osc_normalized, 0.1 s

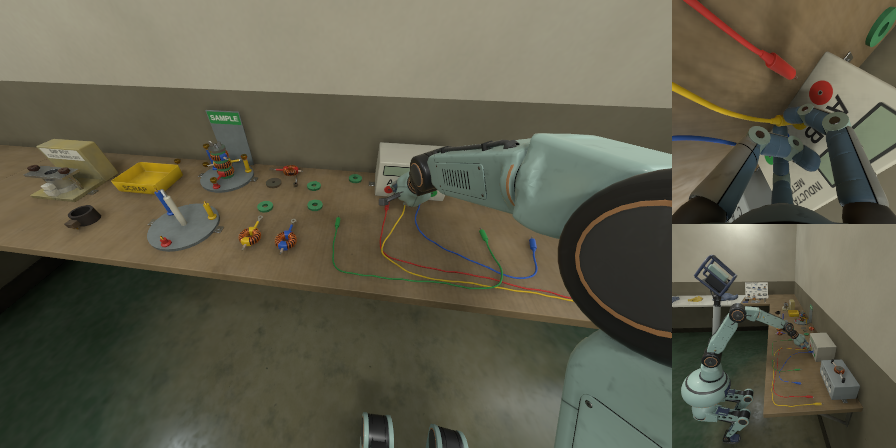R 675 98 854, 64 3 -77, 77 3 64, 18, tips 0 28 102, 11 2 142, -11 1 142. Base. Camera 100 223 1279, 70 11 -70, 15 -99 0

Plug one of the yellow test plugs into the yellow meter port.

[0.000, 0.000, 0.000, 0.000, 0.000, 0.000, 0.79, 0.000, 0.000, 0.000, 0.000, 0.000, 0.000, 0.000, 0.000, 0.000, 0.000, 0.000, 0.000]
